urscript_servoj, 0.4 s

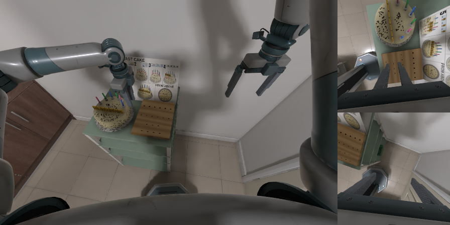R joints 141 -16 145 121 -129 -44 -63, 491 -348 332, -1 0 -100, 0 -100 0, 128. L joints 89 38 -93 110 88 -87 150, 568 167 227, 0 0 -100, 98 -22 0, 30. Torso joints 858. Base. Camera 130 -4 713, 59 -3 -81, -6 -100 0
servoj([2.4638, -0.2832, 2.5235, 2.1201, -2.2515, -0.7709, -1.0990]) # right
rq_move(0) # right
servoj([1.5570, 0.6577, -1.6199, 1.9170, 1.5354, -1.5229, 2.6111]) # left
rq_move(196) # left
set_torso([0.858])
set_base([0.000, 0.000, 0.0000])

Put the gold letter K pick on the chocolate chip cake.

servoj([2.4645, -0.2834, 2.5240, 2.1211, -2.2510, -0.7703, -1.0995]) # right
servoj([1.5789, 0.5921, -1.6176, 1.9339, 1.5605, -1.5303, 2.6925]) # left
set_base([0.000, 0.000, -0.0003])
